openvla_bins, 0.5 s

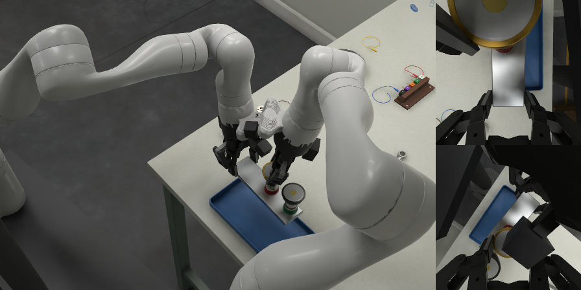R 122 50 1084, -21 56 80, 23 -77 59, 48. L 59 38 1179, 13 72 68, -79 49 -37, 53. Camera 1073, 0 -61 -79

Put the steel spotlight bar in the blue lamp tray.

128 131 132 128 128 128 114 128 128 128 128 128 128 130
